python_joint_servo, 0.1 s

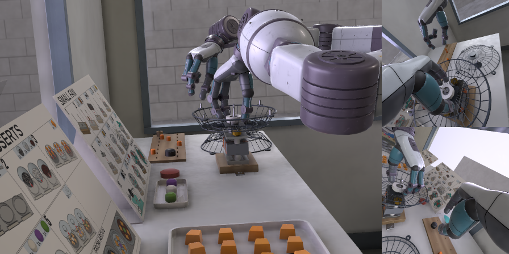R joints 122 70 -79 106 111 -44 -24, 766 -257 183, 20 27 -94, 57 75 34, 18, tips 21 31 153, 23 85 154, 9 54 93. L joints 120 34 -75 117 68 -72 37, 666 -78 143, 0 -1 -100, -68 73 -1, 56, tips 21 -20 153, 33 -96 155, 9 -96 154. Torso joints 278. Base. Camera 707 1263 386, 5 -98 -20, -100 -4 -5
right.servo_j([2.126, 1.215, -1.373, 1.852, 1.933, -0.761, -0.418])
right.gripper.move(0.018)
right.move_thumb(0.021, 0.031, 0.153)
right.move_index(0.023, 0.085, 0.154)
right.move_middle(0.009, 0.054, 0.093)
left.servo_j([2.092, 0.585, -1.310, 2.050, 1.193, -1.259, 0.654])
left.gripper.move(0.056)
left.move_thumb(0.021, -0.020, 0.153)
left.move_index(0.033, -0.096, 0.155)
left.move_middle(0.009, -0.096, 0.154)
torso.move(0.278)
base.move(0.000, 0.000, 0.000)

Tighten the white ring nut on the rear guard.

right.gripper.move(0.019)
right.move_thumb(0.022, 0.030, 0.153)
